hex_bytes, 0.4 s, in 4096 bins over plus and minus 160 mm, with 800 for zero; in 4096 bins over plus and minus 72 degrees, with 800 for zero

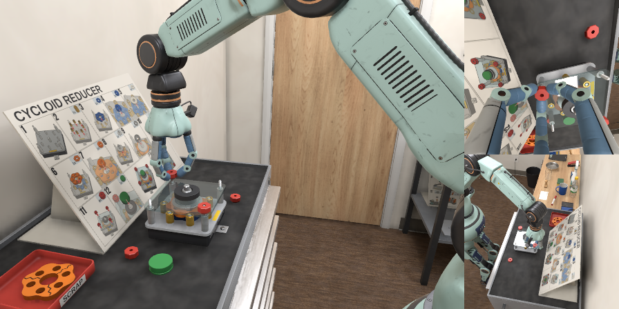R -133 325 710, 1 100 0, 54 -1 -84, 19, tips 0 -16 145, 15 9 145, -16 9 146. Base. Camera 1380, 0 37 93, 100 0 0

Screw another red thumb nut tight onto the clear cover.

80080282B800800800FA38008147F67EF7F17F781C7F97E9800800800
